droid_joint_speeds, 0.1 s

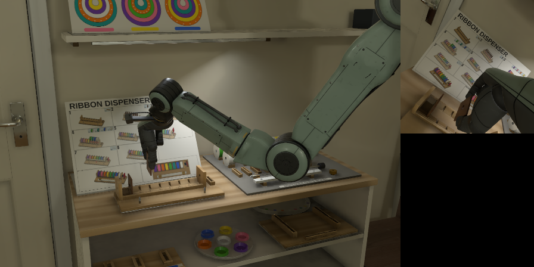R joints -29 25 93 -31 -87 41, 681 226 122, 9 -4 -100, 94 -32 10, 28, tips 20 23 149, 19 88 150, 8 54 76, -13 52 68. Torso joints 672. Base. Camera -320 851 542, 74 -61 -28, -64 -77 0

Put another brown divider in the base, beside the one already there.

[-0.07, 0.01, -0.38, -0.05, 0.29, 0.25, 0.88, 0.000, 0.000, 0.000, 0.000, 0.000, 0.000, 0.000, 0.000, 0.000, 0.000, 0.000, 0.000, 0.000, 0.000, 0.000, 0.00]
